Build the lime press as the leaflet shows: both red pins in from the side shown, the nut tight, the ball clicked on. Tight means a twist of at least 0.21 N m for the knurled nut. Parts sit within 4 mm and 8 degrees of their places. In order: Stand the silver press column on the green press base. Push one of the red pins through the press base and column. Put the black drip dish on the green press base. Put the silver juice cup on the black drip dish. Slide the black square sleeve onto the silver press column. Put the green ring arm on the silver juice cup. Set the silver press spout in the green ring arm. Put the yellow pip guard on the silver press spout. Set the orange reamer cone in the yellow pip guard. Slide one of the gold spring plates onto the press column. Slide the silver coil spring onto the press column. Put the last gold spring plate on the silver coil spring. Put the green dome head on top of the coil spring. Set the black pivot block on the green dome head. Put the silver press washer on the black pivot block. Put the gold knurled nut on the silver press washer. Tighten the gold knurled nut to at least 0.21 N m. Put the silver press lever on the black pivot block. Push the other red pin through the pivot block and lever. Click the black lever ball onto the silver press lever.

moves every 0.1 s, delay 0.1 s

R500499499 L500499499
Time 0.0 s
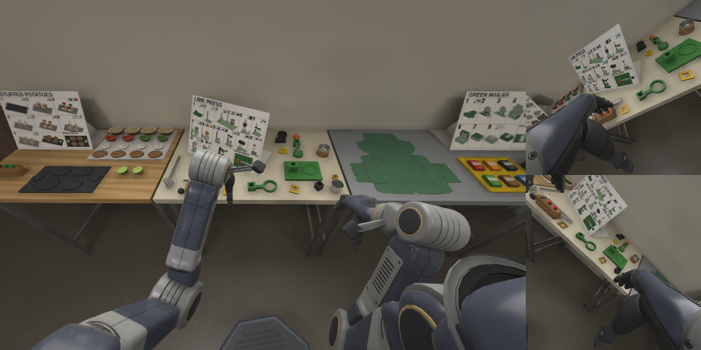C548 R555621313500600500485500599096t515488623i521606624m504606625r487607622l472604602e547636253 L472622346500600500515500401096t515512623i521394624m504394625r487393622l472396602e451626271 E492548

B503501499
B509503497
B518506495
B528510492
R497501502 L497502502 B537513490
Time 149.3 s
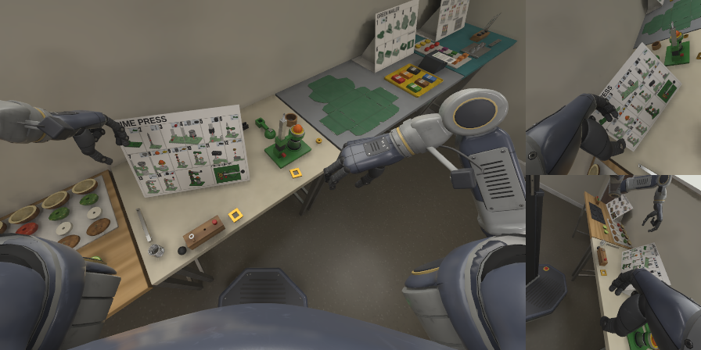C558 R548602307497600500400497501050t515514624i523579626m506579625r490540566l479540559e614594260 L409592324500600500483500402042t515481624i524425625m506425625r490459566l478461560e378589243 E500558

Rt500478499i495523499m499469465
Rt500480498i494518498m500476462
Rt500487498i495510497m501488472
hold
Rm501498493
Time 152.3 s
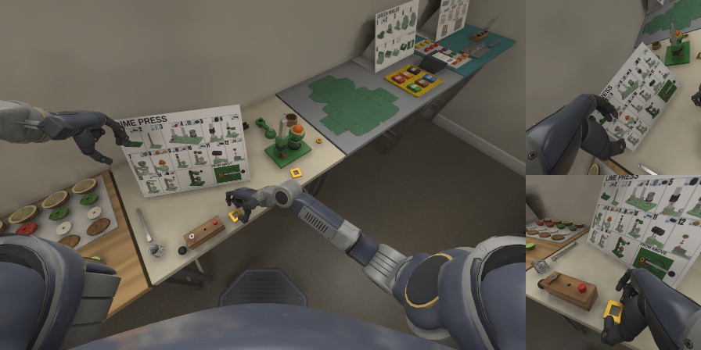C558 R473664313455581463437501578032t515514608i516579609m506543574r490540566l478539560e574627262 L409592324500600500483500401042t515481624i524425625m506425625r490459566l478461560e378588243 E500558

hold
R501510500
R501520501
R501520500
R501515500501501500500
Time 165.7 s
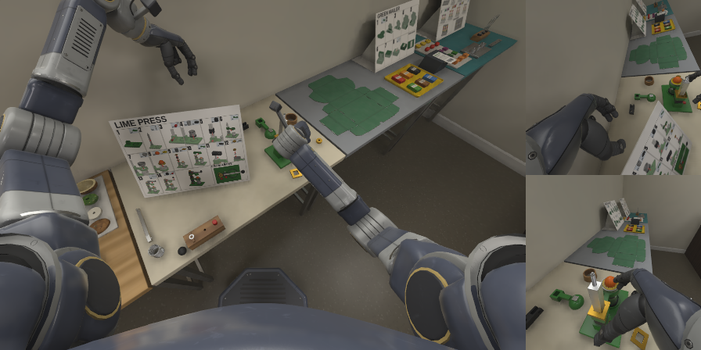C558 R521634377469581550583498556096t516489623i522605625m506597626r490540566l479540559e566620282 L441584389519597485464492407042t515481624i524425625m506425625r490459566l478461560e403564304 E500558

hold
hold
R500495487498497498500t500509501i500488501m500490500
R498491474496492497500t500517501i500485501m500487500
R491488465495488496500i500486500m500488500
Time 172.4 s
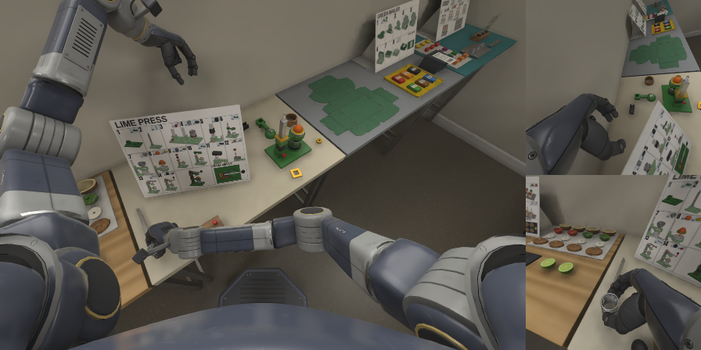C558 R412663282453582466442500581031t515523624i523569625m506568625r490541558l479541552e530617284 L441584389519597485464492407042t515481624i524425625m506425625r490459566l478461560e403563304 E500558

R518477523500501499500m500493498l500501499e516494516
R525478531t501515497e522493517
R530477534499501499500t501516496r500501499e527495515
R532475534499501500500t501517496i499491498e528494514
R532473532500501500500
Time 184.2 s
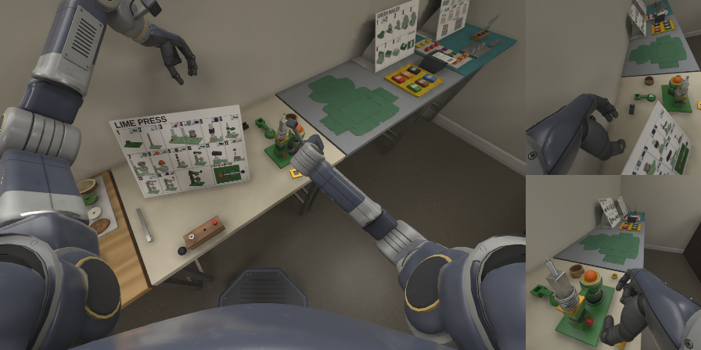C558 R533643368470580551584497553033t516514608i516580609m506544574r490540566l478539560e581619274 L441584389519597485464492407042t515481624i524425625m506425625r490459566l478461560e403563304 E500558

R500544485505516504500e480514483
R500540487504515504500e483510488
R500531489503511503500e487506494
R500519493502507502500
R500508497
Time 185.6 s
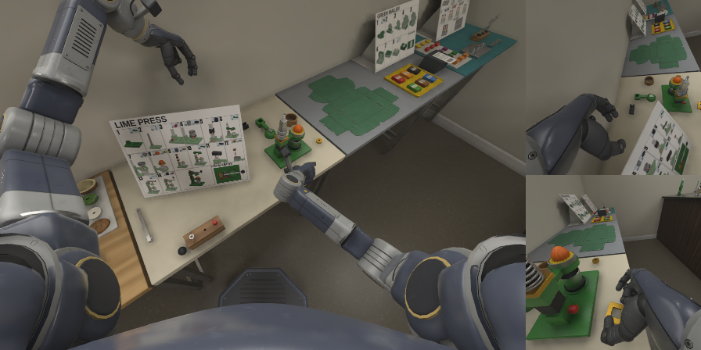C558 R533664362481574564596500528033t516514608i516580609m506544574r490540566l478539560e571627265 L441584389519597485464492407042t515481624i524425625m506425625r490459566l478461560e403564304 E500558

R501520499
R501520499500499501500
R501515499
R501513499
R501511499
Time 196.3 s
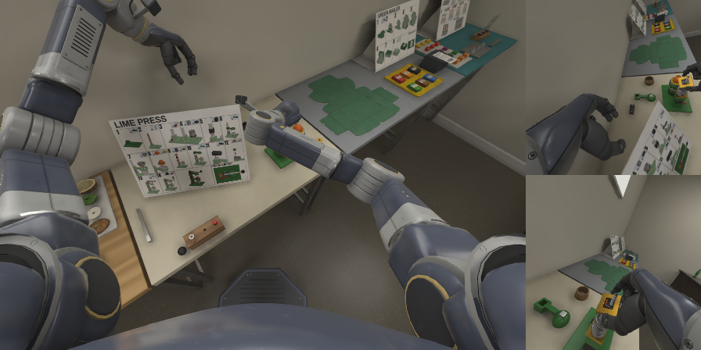C558 R516620383506587549569461561023t515520624i516572625m506544570r490540562l479539556e564599305 L441584389519597485464492407042t515481624i524425625m506425625r490459566l478461560e403563304 E500558

hold
R501499499501500502500m500500497r500501497l500500498e503498500
R502497499502500506500
R503495498502500510500m500500497l500501498
R504495498502501513500
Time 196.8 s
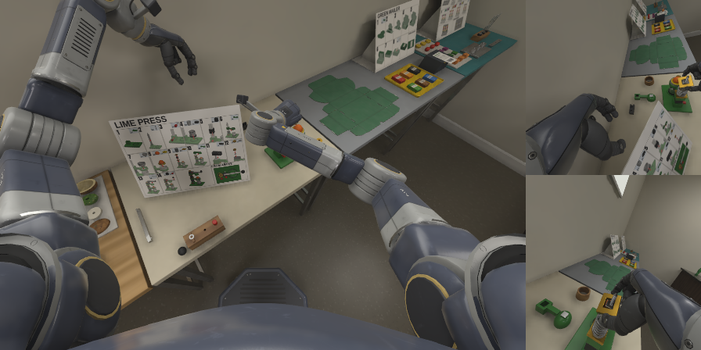C558 R516620383503586550571463560023t515520624i515572625m506544565r491541558l479539553e565599305 L441584389519597485464492407042t515481624i524425625m506425625r490459566l478461560e403563304 E500558

R505496498502501515500m500501498r499501499l500501499
R505497498502501515500
R504497498503501516500
R504498498503501516500r500501499l500501499e510508489
R504498498502501515500e510508490
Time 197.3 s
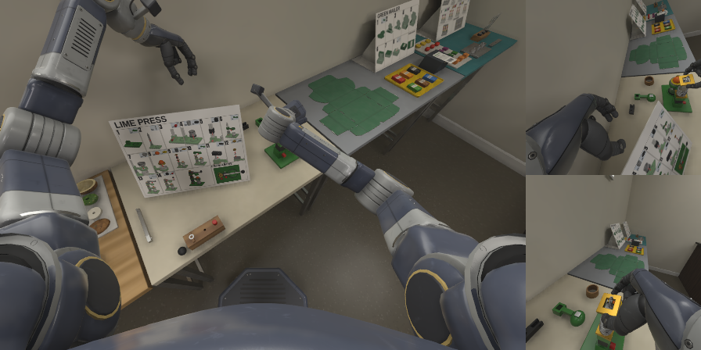C558 R517618383480582554579481558023t515520624i515572625m506545563r490542557l479540552e570604299 L441584389519597485464492407042t515481624i524425625m506425625r490459566l478461560e403564304 E500558

R503498497502501515500e507509489
R503498498502500513500
R503498498502500510500
R502499498501500506500
hold
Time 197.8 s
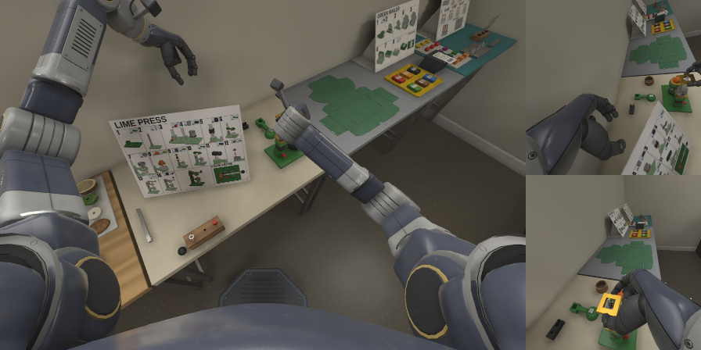C558 R518617382461573557582500557023t515520624i515572625m506545563r490542556l478541551e574609293 L441584389519597485464492407042t515481624i524425625m506425625r490459566l478461560e402564304 E500558

hold
hold
R501503500502500501500
R501507500504499502500
R502508499
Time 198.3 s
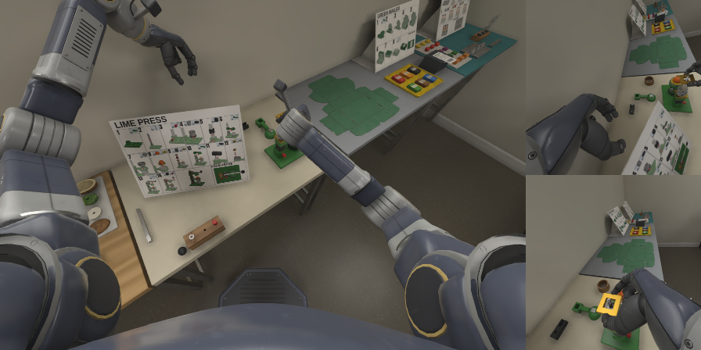C558 R518619383459570558582501557023t515520624i515572625m506545563r490542556l478541551e574610292 L441584389519597485464492407042t515481624i524425625m506425625r490459566l478461560e403564304 E500558

R502507499
R501507499501500500500
R500506499
R500503499
hold
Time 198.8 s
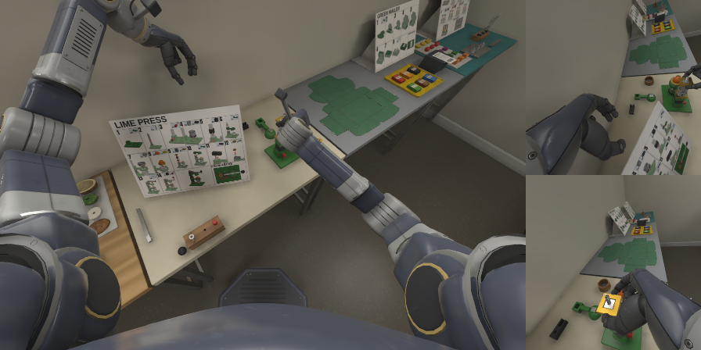C558 R518622383458569559582500558023t515520624i515572625m506545563r490542556l478541551e574613289 L441584389519597485464492407042t515481624i524425625m506425625r490459566l478461560e403564304 E500558

hold
R501508498
R501517498e501504496
R500518499
R501514499
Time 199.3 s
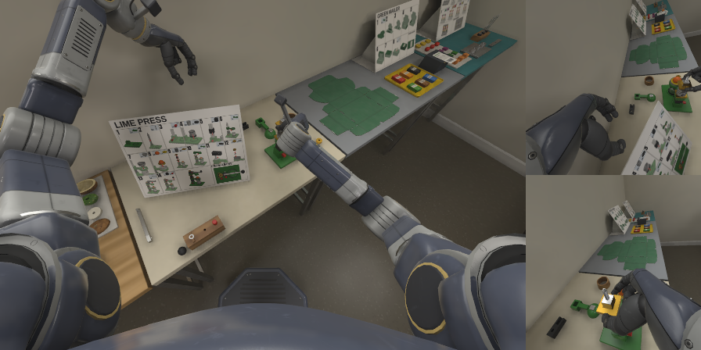C558 R518627383458569559582500558023t515520624i515572625m506545563r490542556l478541551e575614287 L441584389519597485464492407042t515481624i524425625m506425625r490459566l478461560e403563304 E500558

R501510499
R501507499
hold
R500501498
R501500499
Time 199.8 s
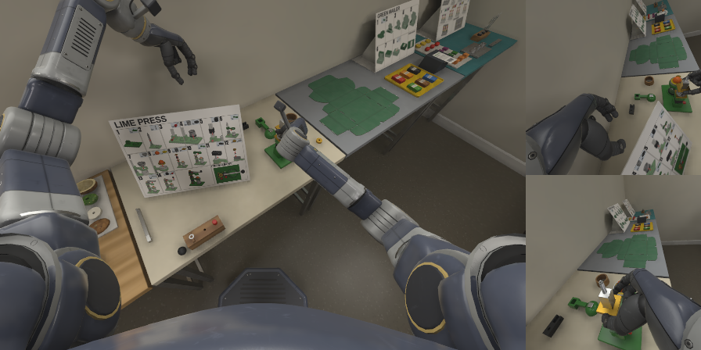C558 R518631383458569559582500558023t515520624i515572625m506545563r490542556l478541551e574615285 L441584389519597485464492407042t515481624i524425625m506425625r490459566l478461560e403563304 E500558

hold
R501500499t501511499i502489498r500501500
Rt500504500i500496500r500501500
Rt500499500i500501500r500499500
Rt500498500i500502500r500499500
Rt500497500i500503500
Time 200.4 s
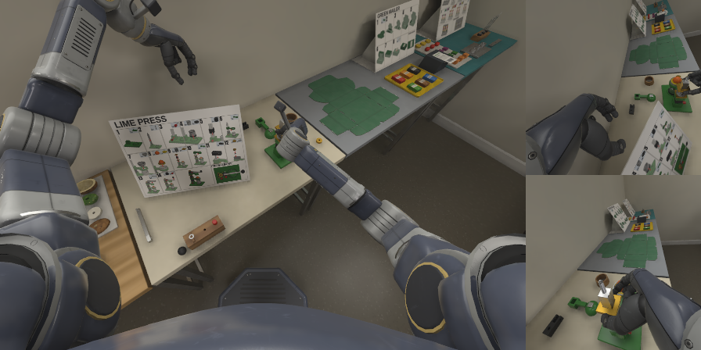C558 R518632383458569559582500558025t516519624i515573626m506545563r490543556l478541551e574615285 L441584389519597485464492407042t515481624i524425625m506425625r490459566l478461560e403563304 E500558

Rt500496500i500504500
Rt500495500i500506500m500499505r500500503l500499501
Rt499497500m500498507r500499503l500498505
Rm500498508r500499507
Rm500500506
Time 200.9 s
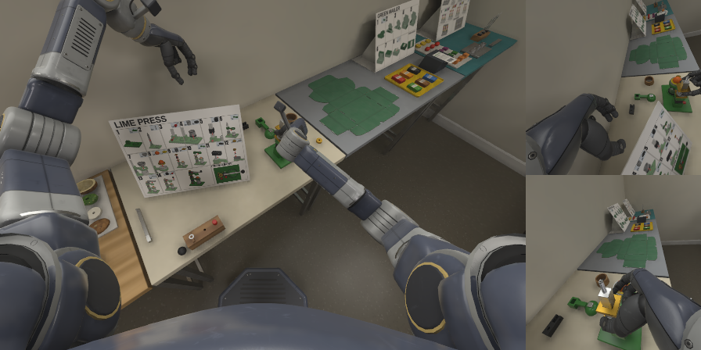C558 R518632383458569559582500558033t516514624i515579625m506543567r490542558l478540552e574615285 L441584389519597485464492407042t515481624i524425625m506425625r490459566l478461560e403563304 E500558

Rm500501504l501500504
Rm500501503r500500502l501500504
Rr500500502
Rr500500502
hold
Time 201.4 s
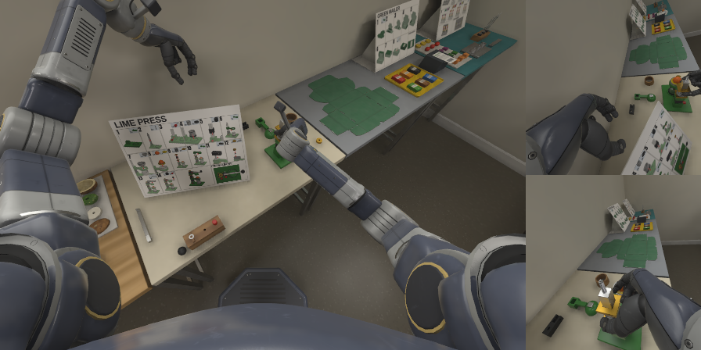C558 R518632383458569559582500558034t515513624i515580625m506543574r490541565l479539559e574615285 L441584389519597485464492407042t515481624i524425625m506425625r490459566l478461560e403563304 E500558

R501498498 L501500498
R505492494 L500504493501496500500
R509487488 L500508486501491500500
R510483484 L499512479501486499500
R511482483e509500493 L499513476501483499500
R510483485 L497513476501483500500
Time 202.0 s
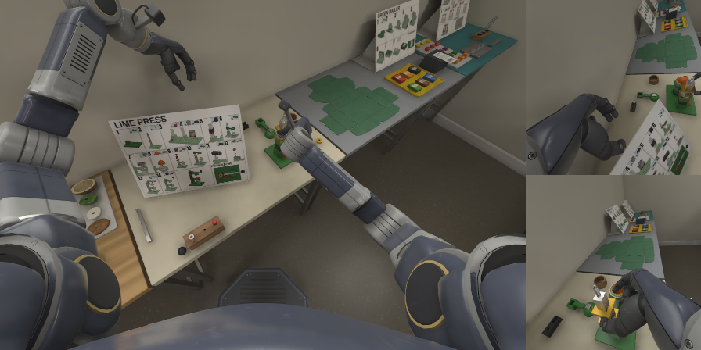C558 R521627379458569559582500558034t515513624i515580625m506543574r490541565l479539559e576617282 L441587384521597488475494403042t515481624i524425625m506425625r490459566l478461560e397569299 E500558

R508486488 L496512477501483500500e484512479
R505493493 L495511479501482499500e486511480
L495511480501482500500e490512483
L494511480501483500500e492510485
R501499499 L493510481501483500500
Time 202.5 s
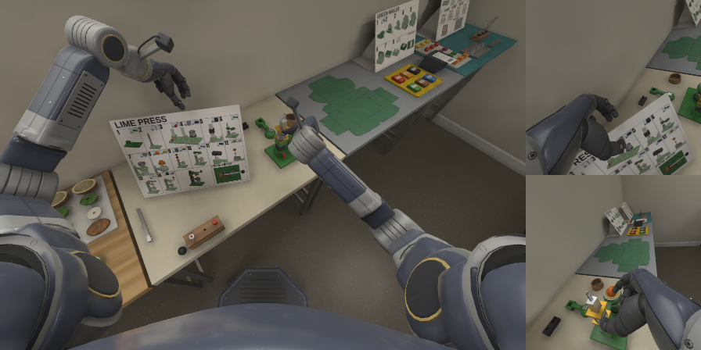C558 R524622374458569559582500558034t515513624i515580625m506543574r490541565l479539559e579617280 L439594373524597499509497400042t515481624i524425625m506425625r490459566l478461560e389577287 E500558

L492510482501482500500
L492511483502482500500
L492512484502482500500
L492513484501482500500e499509492
L492514485501483501500e499508493
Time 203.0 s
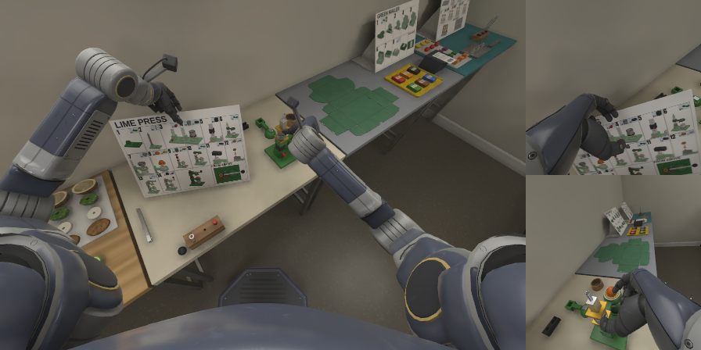C558 R524622374458569559582500558034t515513624i515580625m506543574r490541566l479539559e579617280 L434601364523597510542500409042t515481624i524425625m506425625r490459566l478461560e386583280 E500558

L493516486501483501500e501510494
L494518487502482500500e504511496
L495519488502482500500
L495522488502483501500
L497525488502483501500
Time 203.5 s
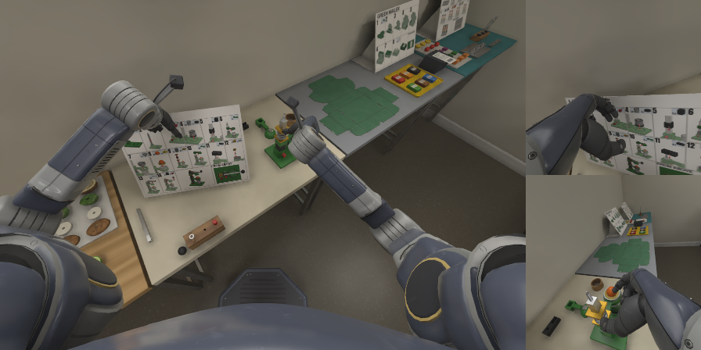C558 R524621374458569559582500558034t515513624i515580625m506543574r490541565l479539559e579617280 L430610358518596520569502428042t515481624i524425625m506425625r490459566l478461560e387590276 E500558

L498527489502482500500
L500528490502483500500e510516499
L500525491501487501500
L501519494501491501500
L501510496500495500500
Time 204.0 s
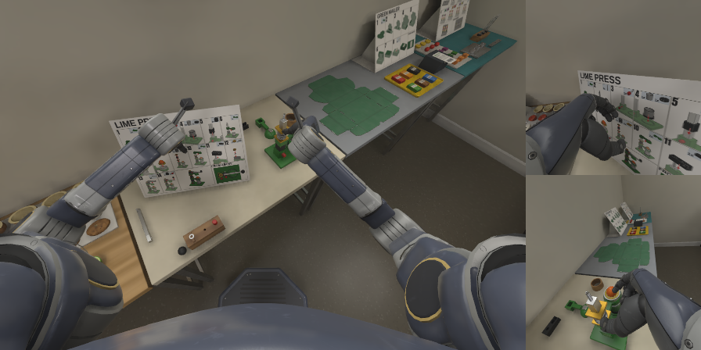C558 R524622374458569559582500558034t515513624i515580625m506543574r490541565l479539559e579617280 L428625353510595528588505452042t515481624i524425625m506425625r490459566l478461560e392599274 E500558

hold
L500499499
hold
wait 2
R500498499 L500498499
R500493499e500493502 L500493499e500493501
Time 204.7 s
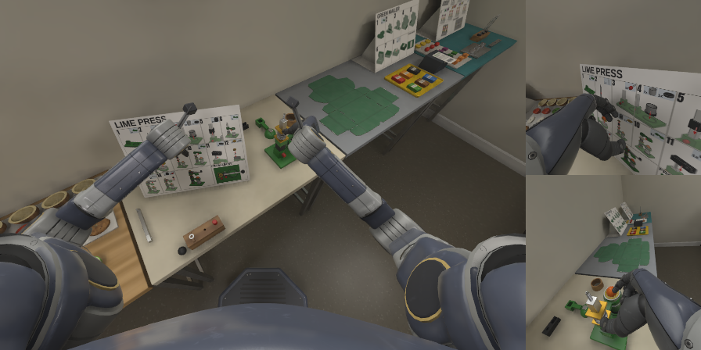C558 R524622374458569559582500558034t515513624i515580625m506543574r490541565l479539559e579617280 L428627352508595528590505456042t515481624i524425625m506425625r490459566l478461560e393600274 E500558

R500487499e500486501 L501486499e500485501
R501481499e500480500 L501480499e500480501
R501476498e500478502 L501476498e500478502
R501472498e500477504 L500473498e500478503
R500475499e500478503 L500476499e501479502
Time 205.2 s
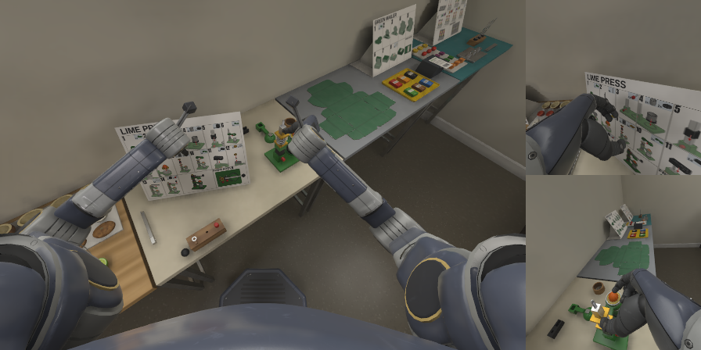C558 R524620374458569559582500558034t515513624i515580625m506543574r490541565l479539559e579618281 L428626352508595529590505456042t515481624i524425625m506425625r490459566l478461560e393601274 E500558

R500479500e499479501 L501479500e501479501
R500480499e500479500 L501480499e501479501
R501480498e500479500 L500479499e500479501
R501479498e500479500 L500479499e500480501
R500480499e500479501 L500480499e501480501
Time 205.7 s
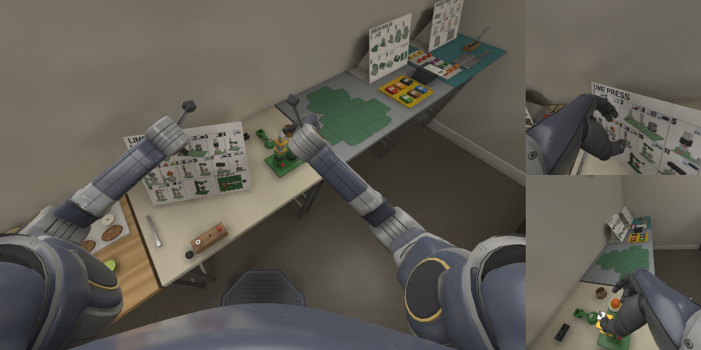C558 R524620374458569559582500558034t515513624i515580625m506543574r490541565l479539559e579617281 L428625352508596528590505456042t515481624i524425625m506425625r490459566l478461560e393601274 E500558

R500479499e500479501 L501479498e501480501
R501479499e500479501 L501479498e500479501
R501479499e500480501 L501479499e500479501
R501480499e499480500 L500480499e501480501
R500482499e499480499 L500482499e501481500
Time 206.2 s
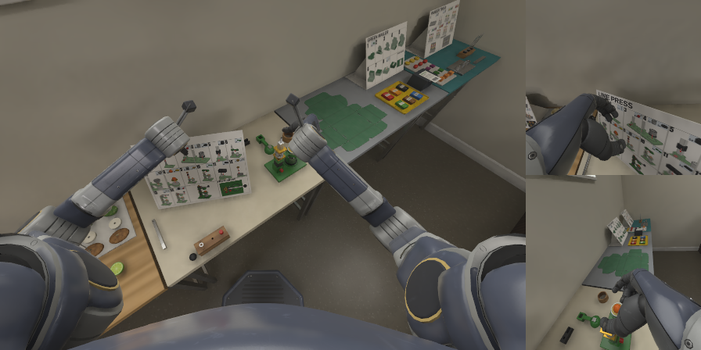C558 R524620374458569559582500558034t515513624i515580625m506543574r490541566l479539559e579617281 L428625352508595528590505456042t515481624i524425625m506425625r490459566l478461560e393601275 E500558

R500487498e500483498 L500487499e501483499
Re500490499 Le501491500
hold
hold
L501498499
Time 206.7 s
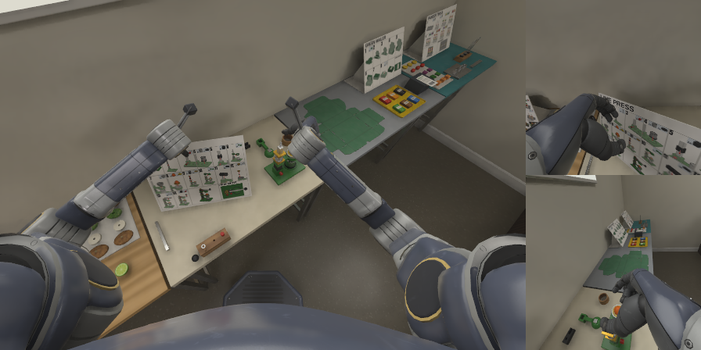C558 R524622374458569559582500558034t515513624i515580625m506543574r490541565l479539559e579617280 L428628352508596528590505456042t515481624i524425625m506425625r490459566l478461560e393600274 E500558

hold
hold
B503500498
B508499495
B515497491
B522496487
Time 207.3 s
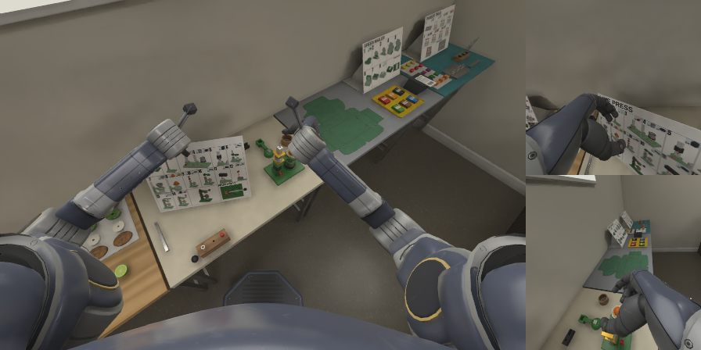C558 R524621374458568560582500558034t515513624i515580625m506543574r490541565l479539559e579617282 L428627353508595529590505456042t515481624i524425625m506425625r490459566l478461560e393600275 E500558

B529495482
B534494479
B539493476
B544492473
B548491470
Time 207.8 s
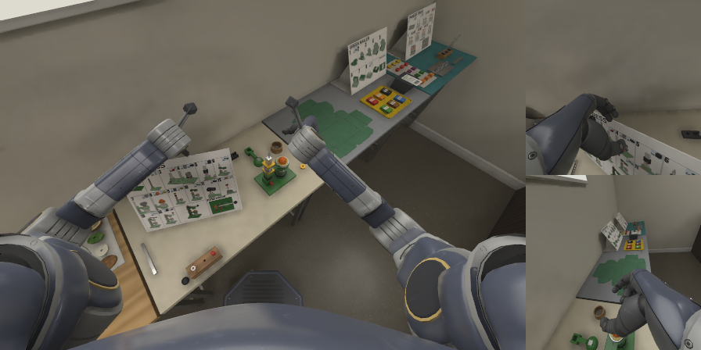C558 R524622374458569559582500558034t515513624i515580625m506543574r490541565l479539559e579617281 L428627353508596528590505456042t515481624i524425625m506425625r490459566l478461560e393600274 E500558

B551490468
R502500500 B553490467
B555490466
B555489465
B555489466
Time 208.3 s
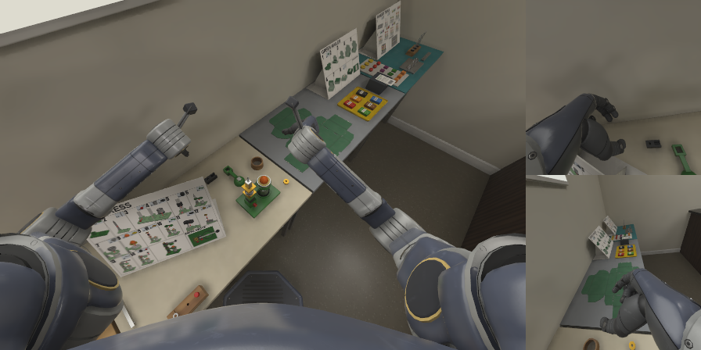C558 R524622374458569559582500558034t515513624i515580625m506543574r490541565l479539559e579617281 L428627352508596528590505456042t515481624i524425625m506425625r490459566l478461560e393600274 E500558

B554490467
B552491468
B549491469
B545491472
B541492474
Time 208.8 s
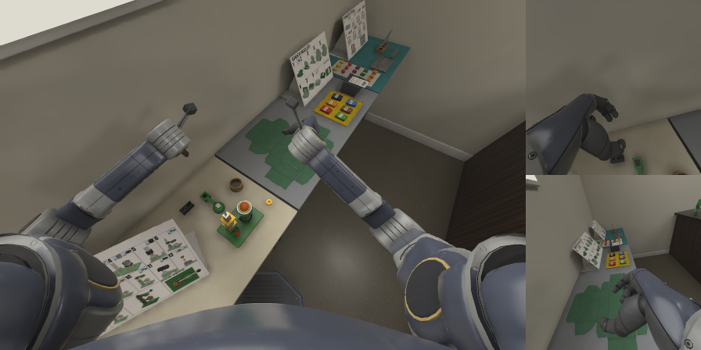C558 R524622374458569559582500558034t515513624i515580625m506543574r490541565l479539559e579617280 L428627352508596528590505456042t515481624i524425625m506425625r490459566l478461560e393600273 E500558

B536494477
B530495481
B524496485
B518497489
B511498493
